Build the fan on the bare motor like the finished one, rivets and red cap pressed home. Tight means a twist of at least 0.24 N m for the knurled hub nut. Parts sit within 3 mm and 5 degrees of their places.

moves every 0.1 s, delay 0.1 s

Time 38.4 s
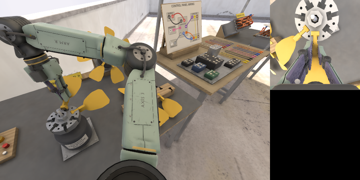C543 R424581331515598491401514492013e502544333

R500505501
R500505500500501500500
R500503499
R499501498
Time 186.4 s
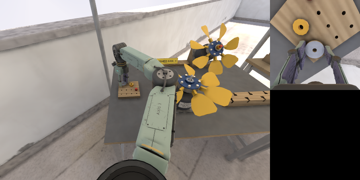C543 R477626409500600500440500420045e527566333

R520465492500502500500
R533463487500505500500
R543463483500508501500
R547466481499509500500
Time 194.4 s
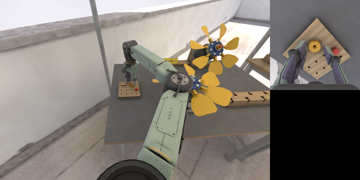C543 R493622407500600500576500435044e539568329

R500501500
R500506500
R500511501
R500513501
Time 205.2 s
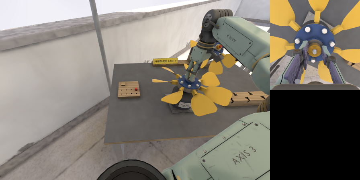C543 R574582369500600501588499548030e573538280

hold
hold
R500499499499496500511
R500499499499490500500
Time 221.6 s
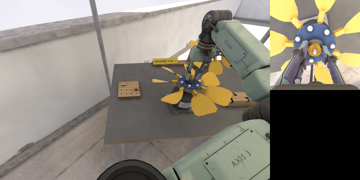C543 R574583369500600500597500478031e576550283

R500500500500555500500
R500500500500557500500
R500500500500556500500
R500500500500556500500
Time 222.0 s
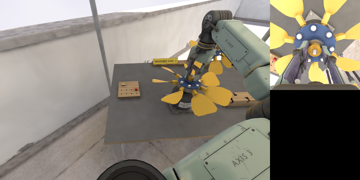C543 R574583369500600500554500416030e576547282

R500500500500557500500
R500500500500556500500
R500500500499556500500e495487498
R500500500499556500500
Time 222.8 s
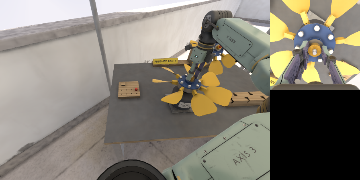C543 R574583369500600501413500451030e573539280

R501500500499556500500e499499501
R501500500499556500500e500503502
R501500500499555500500
R501500499500556500500e501501500
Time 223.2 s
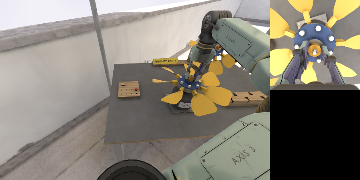C543 R574583369500600500405500531030e573539280

R501500499500556500500e502503500
R501500499499556500500
R501500499499555500500e501503501
R501500499499556500500
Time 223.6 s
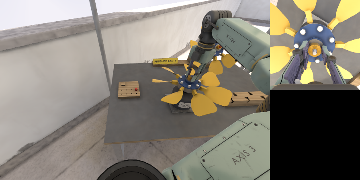C543 R574583369500600500457500590030e573538280

R501500499499556500500
R500500499499556500500e500501500
R500500499499555500500
R500500499499555500500e500500501
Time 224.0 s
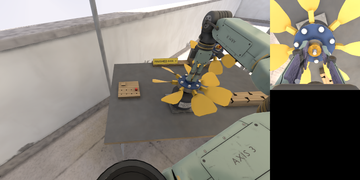C543 R574583369500600501537499593030e573538280

R500500499499555500500e501504502
R500500499499551500500
R500500499499533500500
R500500499499513500500
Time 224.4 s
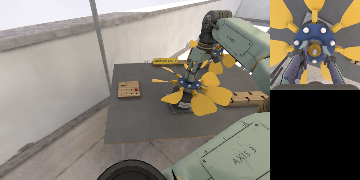C543 R574583369500600501590499543030e573538280

hold
hold
R500500499499497500511
R500500499499491500500
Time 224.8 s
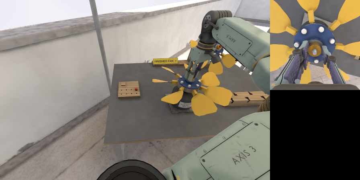C543 R574583369500600500592499539030e573538280

R500500499500473501500
R499499500500455501500
R500500500500447500500
R500500501500445500500
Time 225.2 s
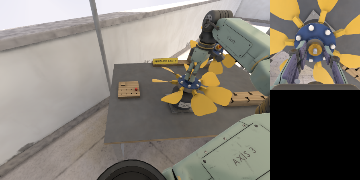C543 R574583369500600500565500576041e573540280

R500500501500446500500
R499500500500446500500
R500500500500445500500
R500500500500445500500
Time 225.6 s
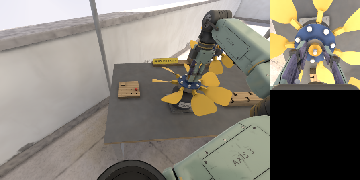C543 R574583369500600500491500600041e575544282

R500501500500445500500
R500500500500446500500
R500500500500446500500
R500500500500445501500
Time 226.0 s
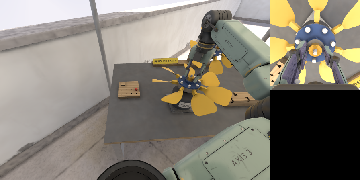C543 R574583369500600500422500562041e576547283

R500500500500446501500
R500500500500446500500e500499499
R500500500501445500500
R500500500501445500500
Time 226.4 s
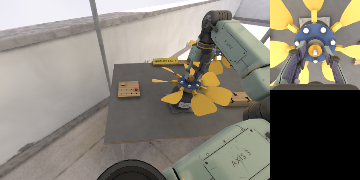C543 R574583369500600500401500488041e576549283

R500501500500445500500e501503501
R500500500500450500479e498493499
R500500500500470500500
R500499499500497500500
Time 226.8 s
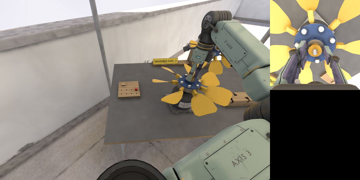C543 R574583369500600500435500424038e576549283

R500500500500522500500
R500500500500539500500
R500500500500546500500
R500500500500547500500
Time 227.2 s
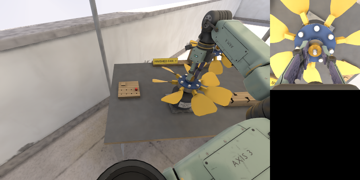C543 R574583369500600500417500445030e576547282

R500500500500549500500
R500500500500547500500
R500500500499548500500
R500500500499548500500
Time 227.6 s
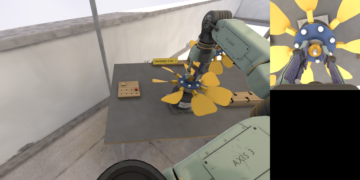C543 R574583369500600500402500519030e575544281

R500500500500548500500
R500500500500547500500
R500500500500548500500
R501500500500546500500e498494499
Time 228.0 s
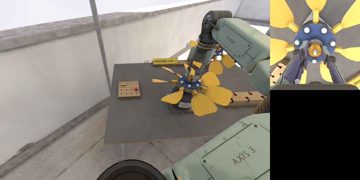C543 R574583369500600500437500578030e574540281

R501500500500537500500e501502501
R501500500499526500500
R500500500499520500500
R500500500500518500500
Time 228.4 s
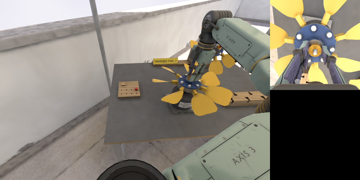C543 R574583369500600500482500598030e573539280

R501500500500519499500
R501500500500518499500
R501500500500511500500
hold
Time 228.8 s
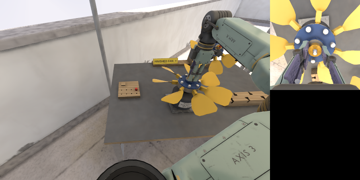C543 R574583369500600500507500600030e573538280

R501500500500502500500
hold
hold
R501500499500507500500
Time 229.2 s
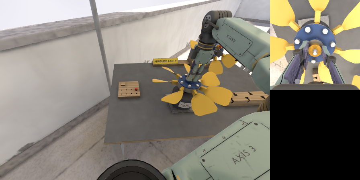C543 R574583369500600500508500600030e573538280

R501500499500512500500
R501500499500510500500
hold
hold
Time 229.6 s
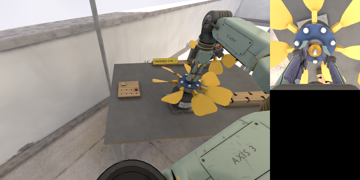C543 R574583369500600500519500598030e572537280

R501500500499501500512
R501500500499500500500
hold
hold
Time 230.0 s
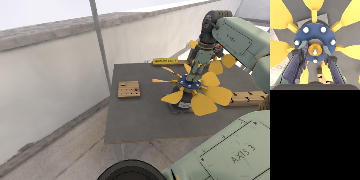C543 R574583369500600500519500598037e572537280

hold
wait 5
R499499500
hold
hold
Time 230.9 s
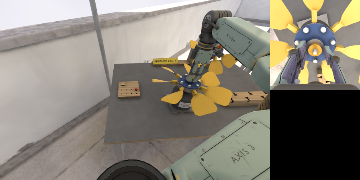C543 R574583369500600500519500598042e572537280

hold
R499486500e502505503
R495474501500499500488e499503507
R475479508500497500500
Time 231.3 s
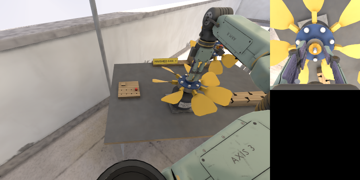C543 R574579369499600500519500598042e572538281

R453492517500495499500
R442503521500492499500
R441509520500490500500
R441512520500488501500
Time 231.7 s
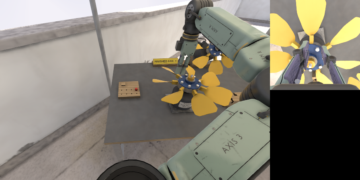C543 R554577376501600500510500600030e568536288

R442513520500488501500
R442516520500487500500
R443519520500487500500
R445525519501486500500
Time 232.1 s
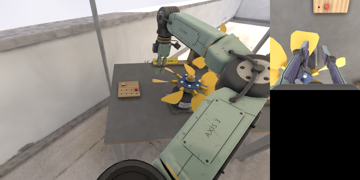C543 R530583385501600499491501600030e561538300

R450531518501487501500
R455540516500487501500
R462546513500489500500
R471552509501490500500
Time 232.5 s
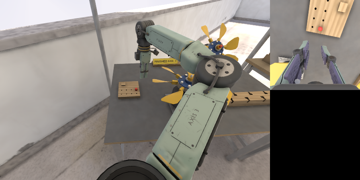C543 R509597392500600499472501596030e553544312

R481554507501491501500
R491546504500493501500
R496534501
R499517500501499500500
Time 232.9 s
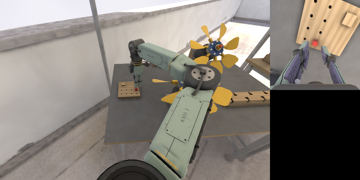C543 R502618394500600499461501592030e550555319

hold
hold
hold
R500507500e502506500
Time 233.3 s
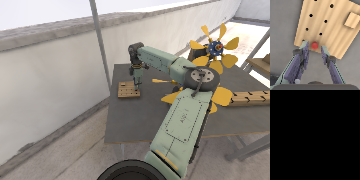C543 R502621394500600500461500592030e551557319

R500514499e502511502
R500516499
R500513500
R500507500
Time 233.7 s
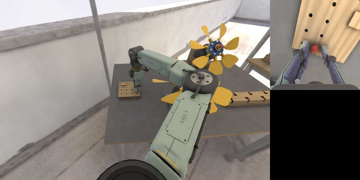C543 R502626394500600500461500592030e552560319

hold
hold
R500500500500500500478
hold
hold
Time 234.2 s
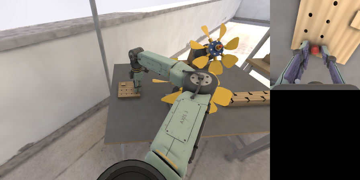C543 R502627394500600500461500592028e552561319

hold
hold
hold
hold
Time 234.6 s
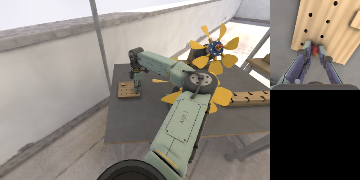C543 R502627394500600500461500592017e552561319

hold
hold
hold
R500487500
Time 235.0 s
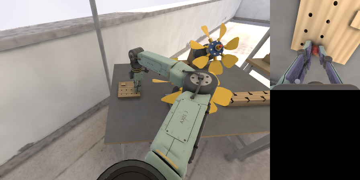C543 R502627394500600500461500592016e552561319

R501473500500501500500
R505458498500503500500
R510448497500506500500
R517444495500508500500
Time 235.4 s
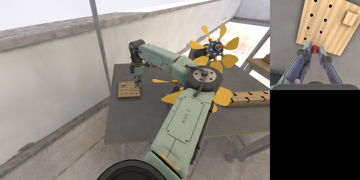C543 R503614394500600500464500593016e551556318

R523446492499510500500
R530449489499511500500
R536455488499511500500
R542462486500511500500
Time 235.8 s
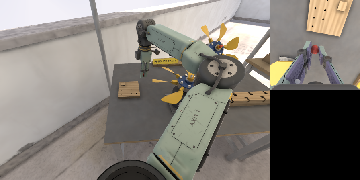C543 R514592390500600500478500598016e554544311

R547466484500512500500
R551473482499512500500
R552478482499512500500
R553482482500511500500
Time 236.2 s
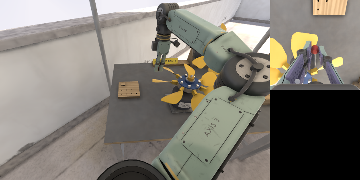C543 R534578383499600500495500600016e560537300

R555483482500511499500
R556486481500511499500
R554489481499510499500
R554496481499508500500
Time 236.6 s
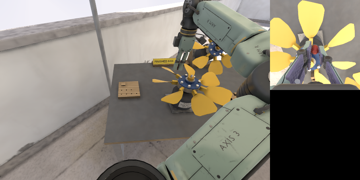C543 R557571375500600500512500599016e566534289

R548504484500507500500
R530512490
R513515496500502499500
R503511499
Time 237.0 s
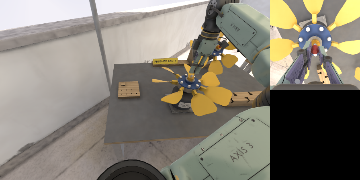C543 R574574369499600500520500598016e570536282

hold
hold
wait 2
R500501500
R500503500
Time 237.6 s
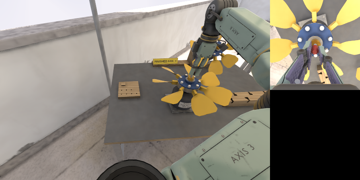C543 R574576369500600500520500598016e571537282

R500505500
R500505500
R500506500
R500507500
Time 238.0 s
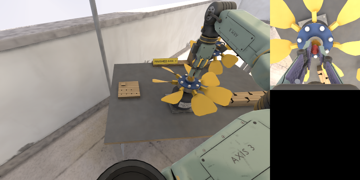C543 R574577369500600500520500598016e572537281

R500500500
hold
hold
hold
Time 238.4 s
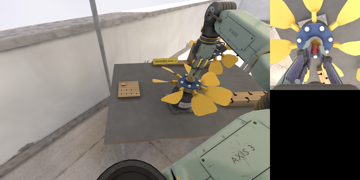C543 R574577369500600500520500598016e572537281

hold
hold
R501496500
R501494500
hold
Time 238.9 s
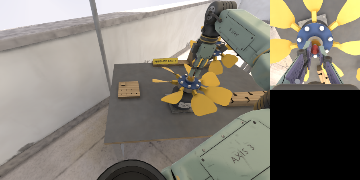C543 R574576369500600500520500598016e572537281

R499499500
hold
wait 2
R500501500
R500503500
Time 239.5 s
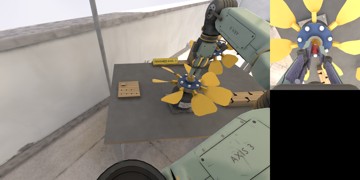C543 R574576369500600500520500598016e571537282

R500505500
R500506500
R500506500
R500500500
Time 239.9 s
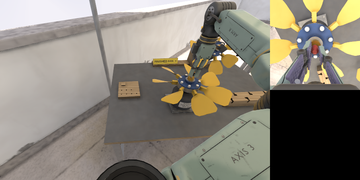C543 R574577369500600500520500598016e572537281

hold
hold
hold
hold
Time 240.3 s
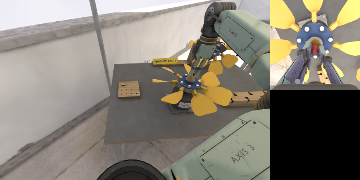C543 R574577369500600500520500598016e572537281

hold
R500497500
R500495500
R500496500
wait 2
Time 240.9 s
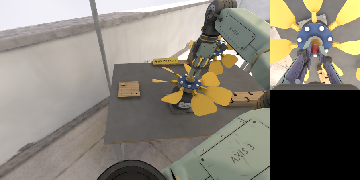C543 R574576369500600500520500598016e571537282

hold
R501501499
R501502499
R501504500
R501505500
R500506500
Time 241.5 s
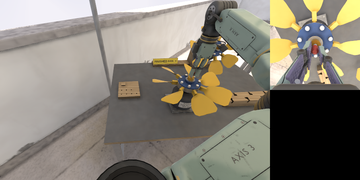C543 R574577369500600500520500598016e572537281

R500500500
hold
hold
hold
